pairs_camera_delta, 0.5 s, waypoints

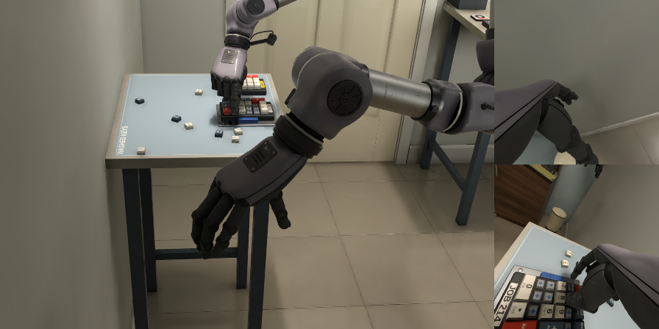R -33 -152 1530, -4 86 51, -28 48 -83, 15, tips 15 25 125, 22 66 126, 5 44 66, -12 41 59, -28 39 53. L -5 86 807, -3 86 51, 94 -15 32, 96, tips 15 12 123, 26 -105 124, 5 -106 125, -16 -106 122, -40 -102 103. Base. Camera 700, 4 -86 -51

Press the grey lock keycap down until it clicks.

R: position x=-8 y=+4 z=-21 rotation rx=-7.4 ry=+0.3 rz=-1.9 grip=+4 thumb thumb_x=+1 thumb_y=-2 thumb_z=+0 index index_x=+1 index_y=+4 index_z=+0 middle middle_x=+0 middle_y=-1 middle_z=+8 ring ring_x=+0 ring_y=-1 ring_z=+7 little little_x=+0 little_y=-1 little_z=+6 | L: position x=+0 y=+0 z=+0 | base forward=+0 left=+0 turn_left=+0.0
